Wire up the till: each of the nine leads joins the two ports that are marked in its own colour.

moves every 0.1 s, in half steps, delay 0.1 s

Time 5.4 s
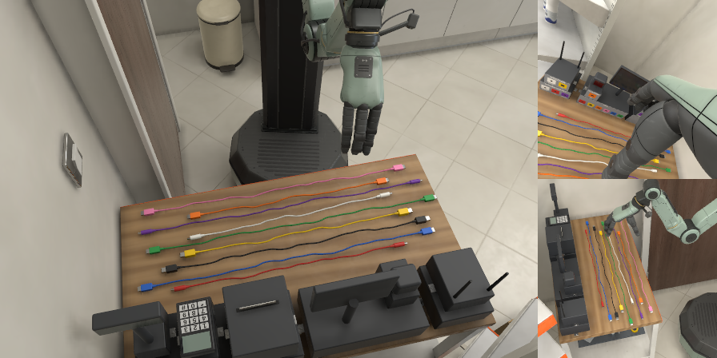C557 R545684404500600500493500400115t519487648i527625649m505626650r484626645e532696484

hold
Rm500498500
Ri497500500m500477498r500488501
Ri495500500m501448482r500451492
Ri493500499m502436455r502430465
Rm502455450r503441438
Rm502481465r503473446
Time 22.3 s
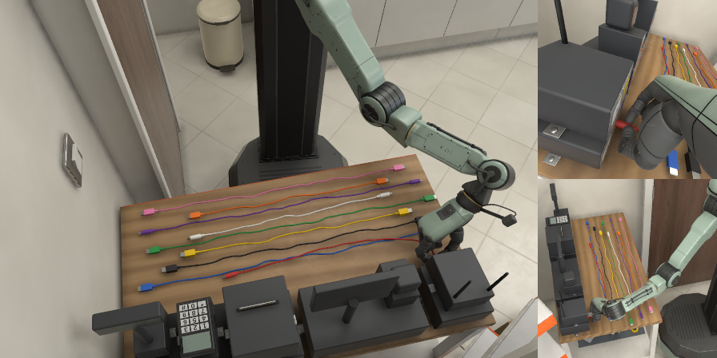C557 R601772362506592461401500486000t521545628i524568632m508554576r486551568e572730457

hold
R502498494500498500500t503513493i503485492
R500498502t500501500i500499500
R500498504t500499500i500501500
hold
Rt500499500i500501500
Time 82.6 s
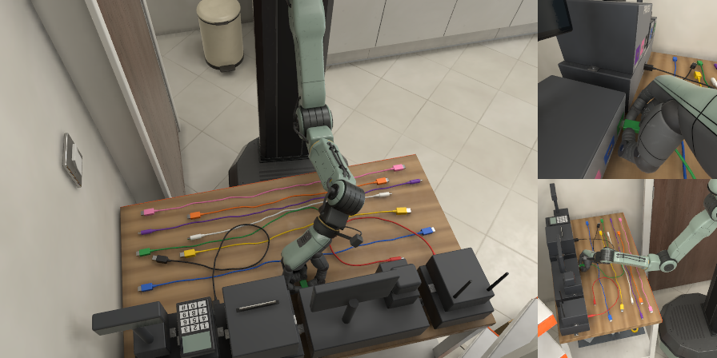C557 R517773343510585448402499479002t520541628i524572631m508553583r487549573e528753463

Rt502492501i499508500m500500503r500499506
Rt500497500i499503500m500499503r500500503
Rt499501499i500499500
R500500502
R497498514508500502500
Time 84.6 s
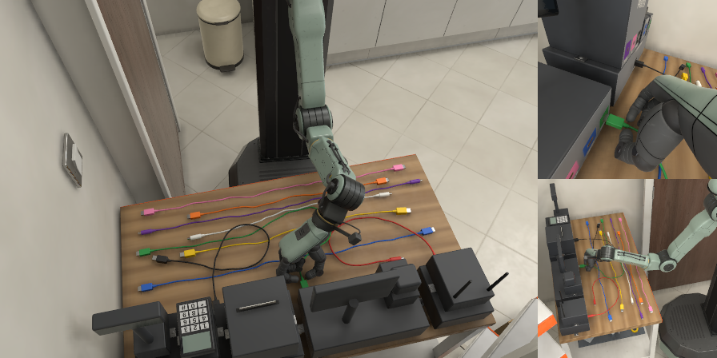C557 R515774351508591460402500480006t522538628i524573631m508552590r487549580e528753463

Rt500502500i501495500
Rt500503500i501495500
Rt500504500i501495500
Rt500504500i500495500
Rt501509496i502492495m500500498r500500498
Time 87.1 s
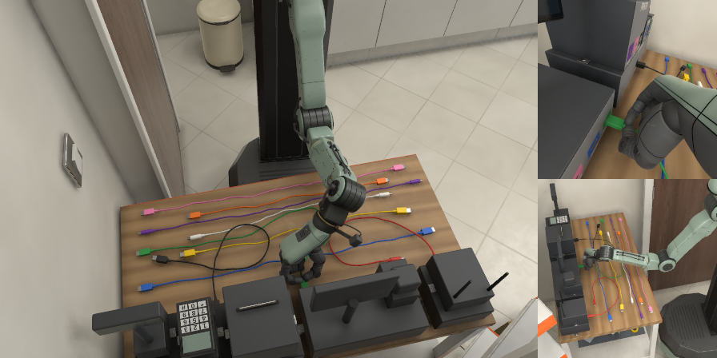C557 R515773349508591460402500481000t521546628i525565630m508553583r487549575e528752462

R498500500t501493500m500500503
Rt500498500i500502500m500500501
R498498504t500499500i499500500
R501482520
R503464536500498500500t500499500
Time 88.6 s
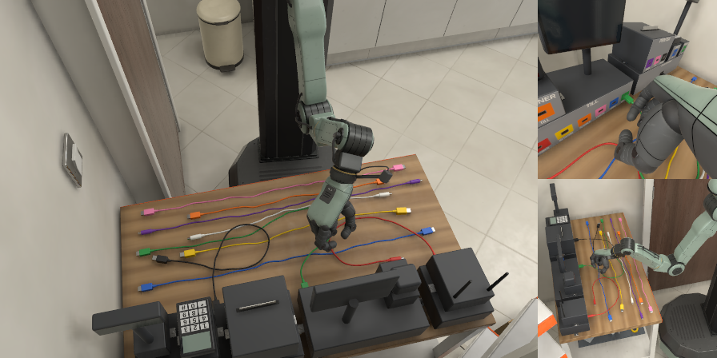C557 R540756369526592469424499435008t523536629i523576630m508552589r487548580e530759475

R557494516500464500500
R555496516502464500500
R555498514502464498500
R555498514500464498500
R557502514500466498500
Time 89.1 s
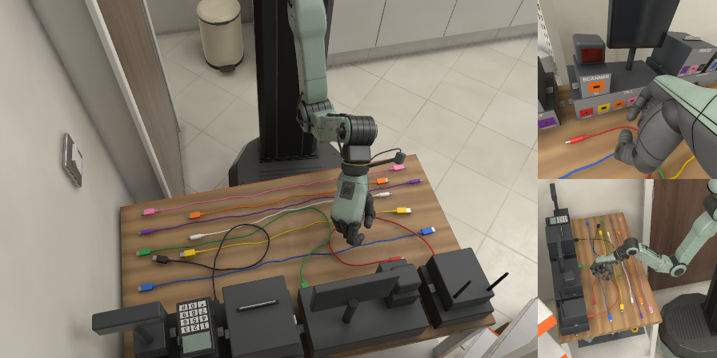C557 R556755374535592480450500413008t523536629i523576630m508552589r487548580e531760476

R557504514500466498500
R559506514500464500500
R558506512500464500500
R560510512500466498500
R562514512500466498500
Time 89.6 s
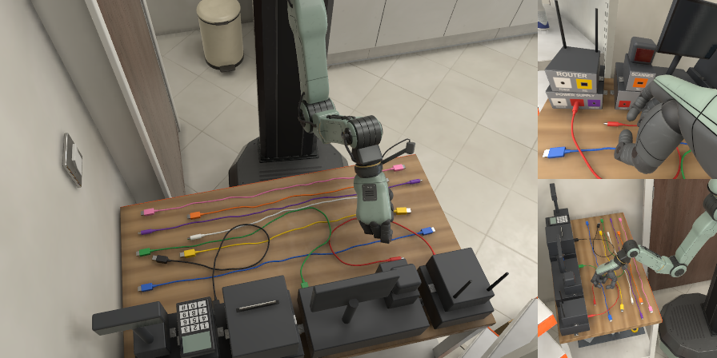C557 R572756378539592493482500402008t523536629i523576630m508552589r487548580e532760476

R564520512500466498500
R566528511500466498500
R560538512500468500500
R550546508500472500500
R532548505500480498500
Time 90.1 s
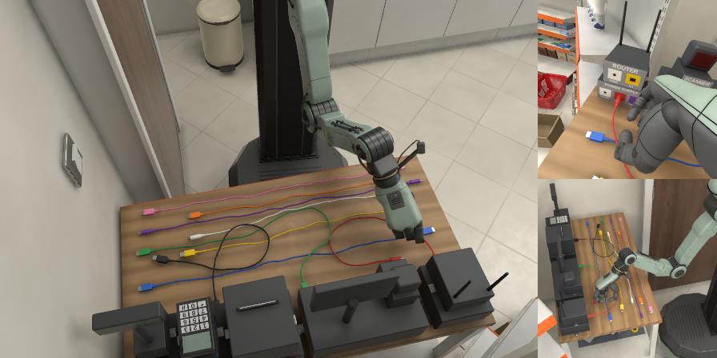C557 R590763382540592506514500401008t523536629i523576630m508552589r487548580e535759475

R514544503500488498500
R502526502
R498508500
R498500500500500500500
hold
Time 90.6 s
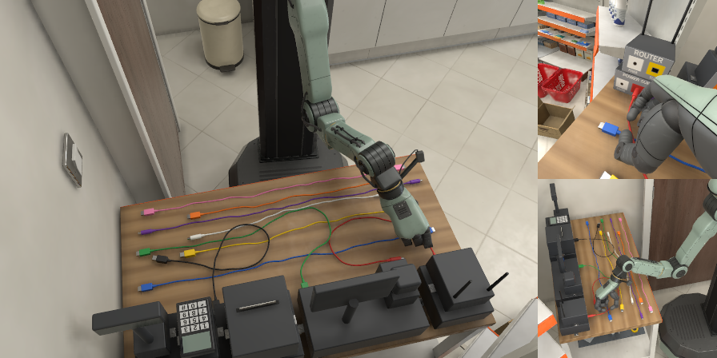C557 R594771383539591510524500403008t523536629i523576630m508552589r487548580e534760477

R502500500
R514502501
R524506505
R524516505
R518526505
R510526504
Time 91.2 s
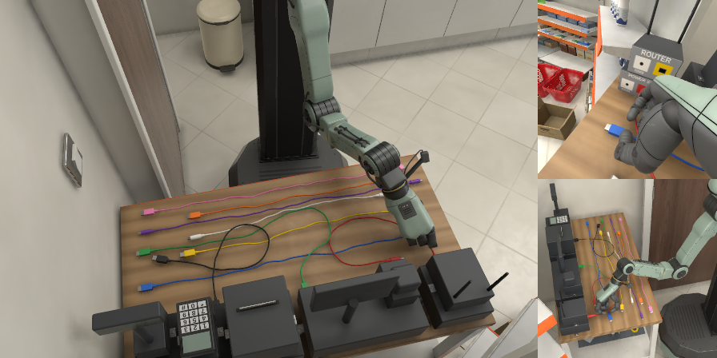C557 R598773383539591510525500403008t523536629i523576630m508552589r487548580e536760478

R502522500
R500512500
hold
R500502500
Rt500501500i500498500
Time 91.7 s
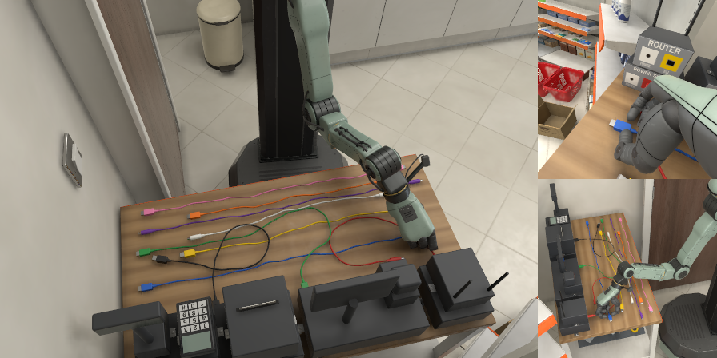C557 R600777384539591510525500403008t523536628i523576630m508552589r487548580e535761479

Rt500505500i501495500
hold
Ri501495500
Rt500497500i500499500
Rt500503497i501494497m500500499r500500498
Rt501510495i502489494m500500496r500500496
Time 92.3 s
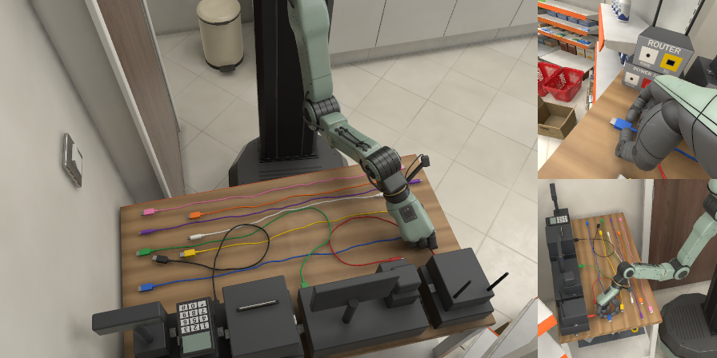C557 R600777384539591510525500403003t523539629i524572631m508552589r487548580e535761479

Rt501514494i502486493
Rm500500496r500500496
Rt502514494m500500496r500500497
Rt501511496i502489495m500500496r500500497
Rt501509497i502491496m500500496r500501497
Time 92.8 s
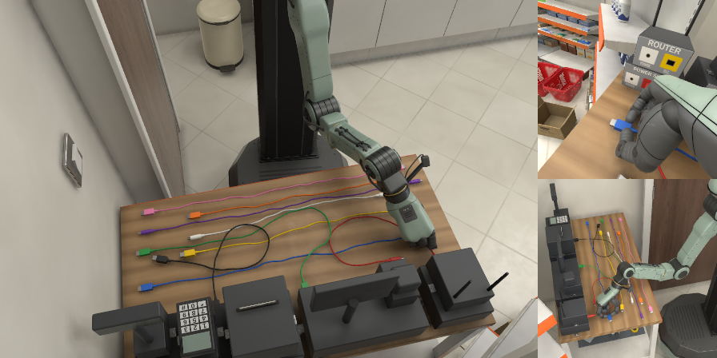C557 R600777384539591510525500403002t522540628i524571631m508552584r487548574e535761479

Rt501511496i502489495m500500496r500501497
R500500504t502513494i503487493m500500496r500501497
R495486520500504500500t502515493i503485492m500501497r500501497
R490470540500508500500m500501498
R476464563500516500500i501485491m500502498r500501498
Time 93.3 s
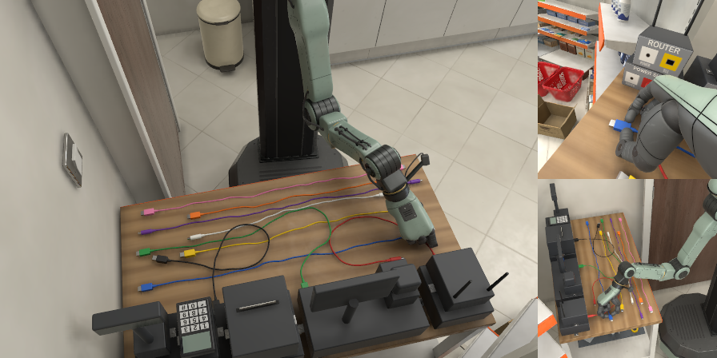C557 R599776385539591510524500403002t522540629i526570631m508552577r487550570e535761481

R463470579500524500500r500502499
R447476582500530500500
R437480576500532500500
R426484563500534500500
R420488551502536500500
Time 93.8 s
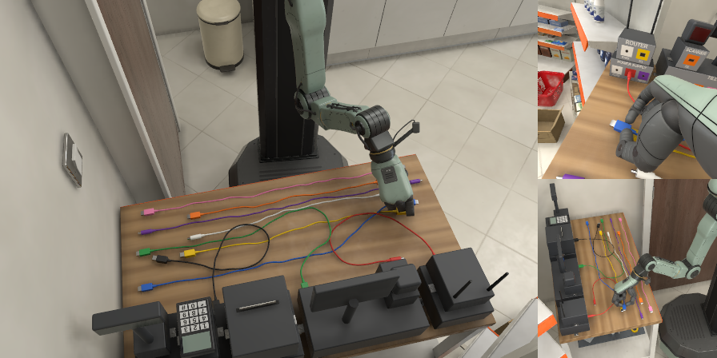C557 R588769405541591499500499400003t522540630i524570631m508554575r486552568e529768499

R417490535502538500500
R415490521500538502500
R414492507500536502500
R416494493500536502500
R419496481500538502500
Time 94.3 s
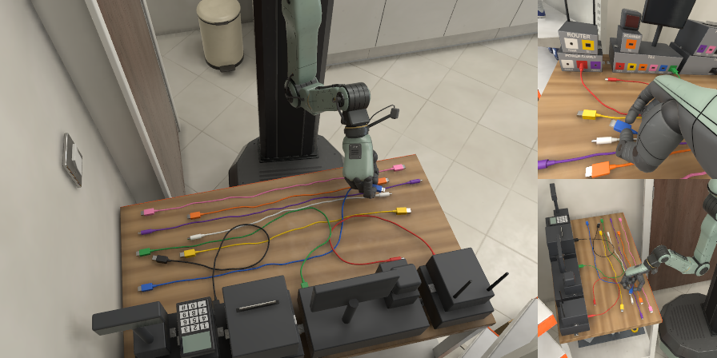C557 R565765413538591485466499406003t522540630i524570631m508554575r486552568e522770512

R423498473500538502500
R426500461500538502500
R432500453500538502500
R438500444500538502500
R442504438500538502500
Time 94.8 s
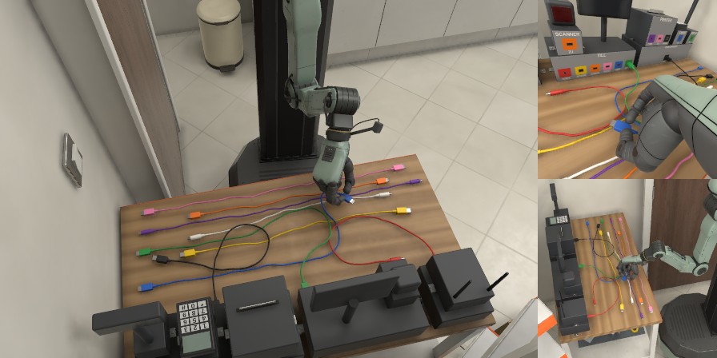C557 R544765404531591473435499424003t522540630i524570631m508554575r486552568e523770509

R447506430500538502500t502516491
R453506422500538502500
R461508415498538504500
R467510409498538504500
R476512403498536502500
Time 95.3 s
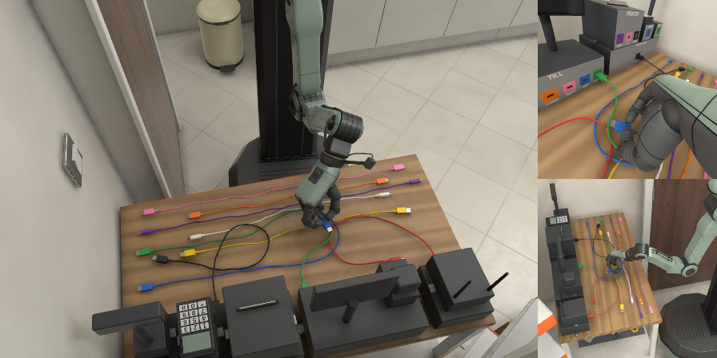C557 R530767385518592464413498451003t522540629i524570631m508554575r486552568e526766492

R484514401498534502500
R494514404500528502500
R503512414500524502500
R507510430498516500500
R508506448498508500500
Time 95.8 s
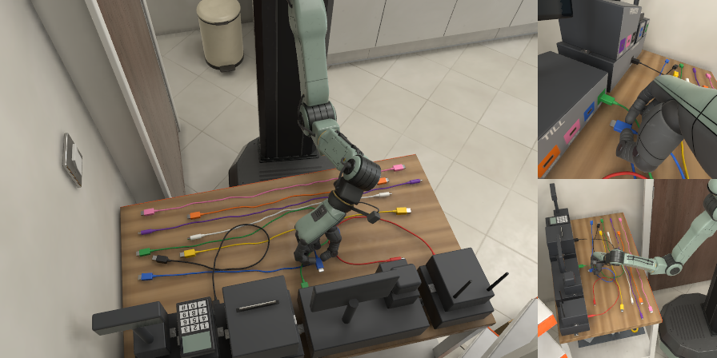C557 R525771359506592461403497478003t522540629i524570631m508554575r486552568e532756468

R505502472
hold
Rt502514493i503487493r500500499
Rt501510495i502491496
R500500498t501508496i501493496
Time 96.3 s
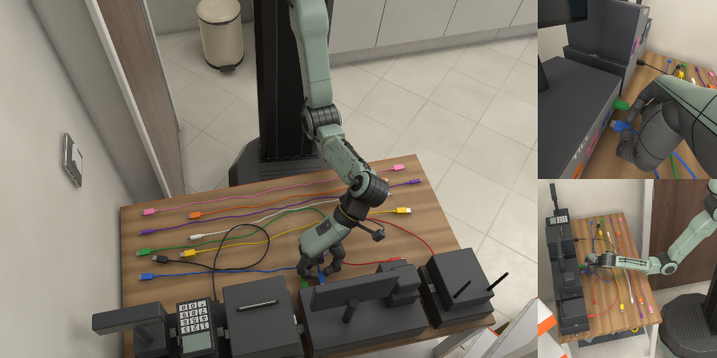C557 R526771352505592460402497481003t522540629i525570631m508554575r486552568e533752463

hold
Ri500493496
R500496496500508496500
R500494492498516494500
R500496492500512496500
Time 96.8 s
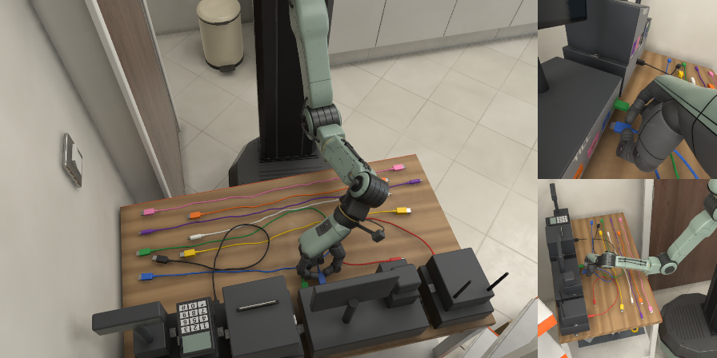C557 R526771352505591460401498484003t521540629i524570631m508554575r486552567e534751462

R502500492
R500500492
R500498494
R502498494
R502502492
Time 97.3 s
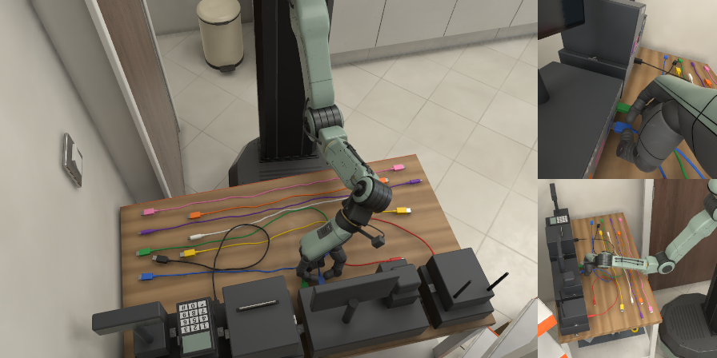C557 R526771350504591459401500489003t521540629i524570631m508554575r486552567e534749459

hold
Ri502492496
hold
Ri501492496
R502500500
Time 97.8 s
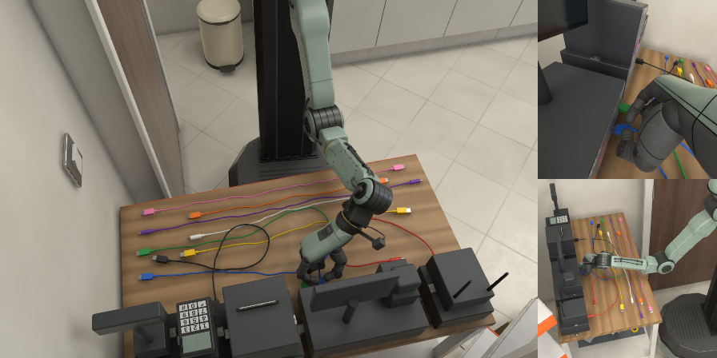C557 R527771349504591459401500489003t521540629i525570631m508554575r486552567e535749458

R502500508
R503502518500498500500
R509508524500492500500
R515510523500488500500
R519516519500486500500
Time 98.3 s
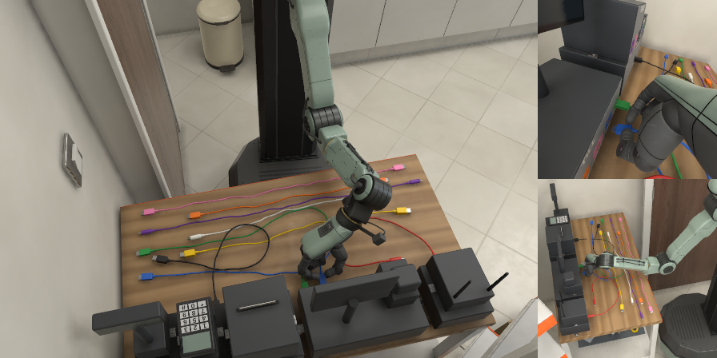C557 R528772352506591459401500486003t521540629i524570631m508554575r486552567e534751461

R519520513500486500500
R514520509500490500500
R508518504500494500500
R504512502t501506497i501495497m500499502r500499502
Rt501500498i500501498m500499507r500497507
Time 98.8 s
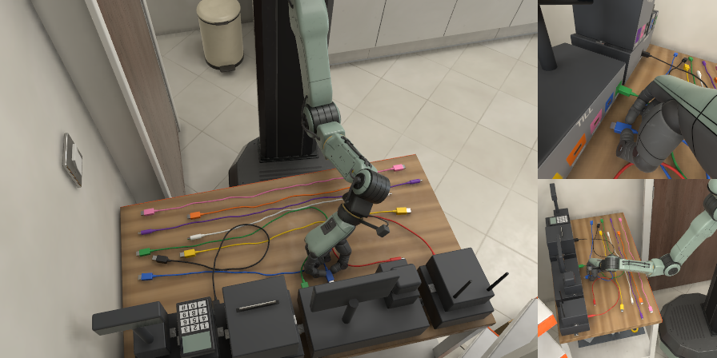C557 R532776355509591460403500476003t521540629i524570631m508554575r486552567e534755467

R500504500t500496499i499507499m500497510r500499509
Rt500494500i499508499m500500508r500498510
Rt500495501m499500507
R500498500i500502500
R500488500m500500503
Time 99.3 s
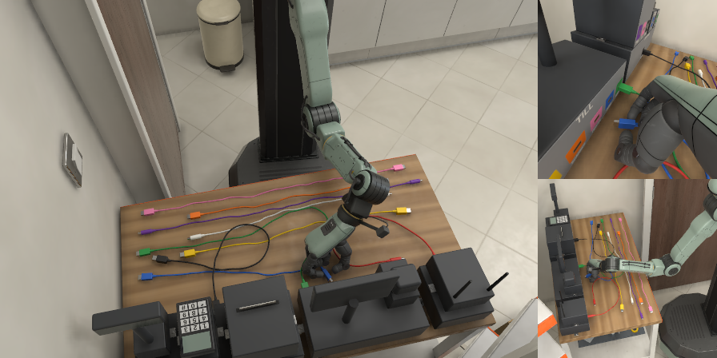C557 R532777355510591460403500476011t522535628i523578630m508553586r487549579e534755467

R500478500t500501500
R498474506
R497476516t501505498i501495498m500500499r500500499
R495484522t500501500i500498500m500500501r500500501
R493494524t500503499i500497499m500500499r500500499
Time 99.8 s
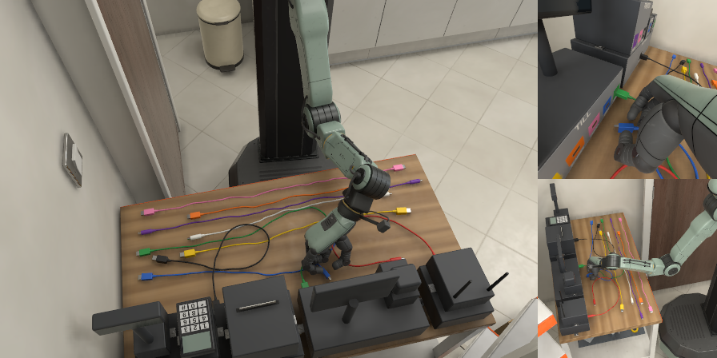C557 R532772357510591460403500476010t522536628i524577630m508553589r487548579e534755467

R495500516t500498501i500501501m500500501r500500501
Rt501500500i500499500
Rt500499501i500501501
hold
R500498500
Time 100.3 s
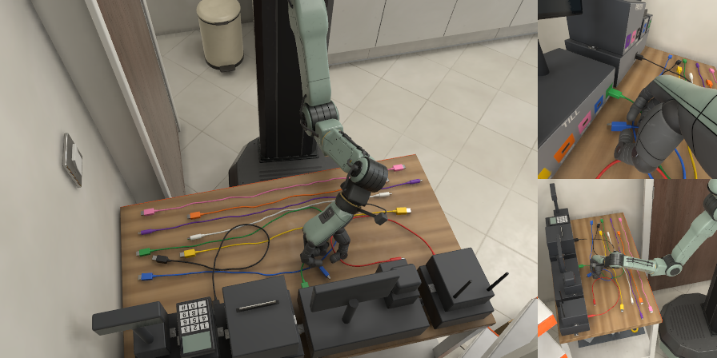C557 R531771360510591460403500476008t523537628i524575630m508552590r487548580e533757470

R496484502500496500500
R492470504500488500500
R482472509502478500500
R474484513502470500500
R474498509500468498500
